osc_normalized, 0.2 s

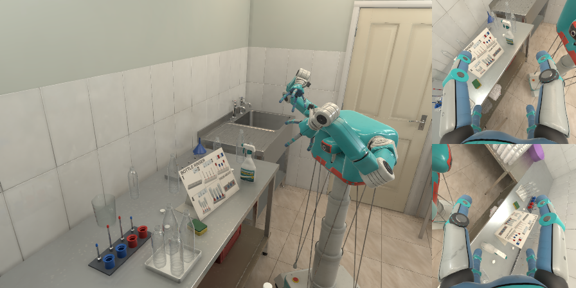R 245 -244 584, 51 55 -66, 77 -63 7, 126, tips 0 -73 123, 72 0 123, 0 72 123, -72 0 123. L 456 227 577, 7 -74 -67, -86 -39 34, 126, tips 0 73 123, 73 0 123, 0 -73 123, -73 0 123. Base. Camera 1085 1321 1041, -22 -90 -39, -97 23 1

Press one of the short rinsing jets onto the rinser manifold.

[0.004, 0.000, -0.001, 0.000, 0.000, 0.000, -1.00, 0.000, 0.000, 0.000, 0.000, 0.000, 0.000, 0.000, 0.000, 0.000, 0.000, 0.000, 0.000, 0.004, 0.000, -0.001, 0.000, 0.000, 0.000, -1.00, 0.000, 0.000, 0.000, 0.000, 0.000, 0.000, 0.000, 0.000, 0.000, 0.000, 0.000, 0.000, 0.314, -0.019, 0.190]
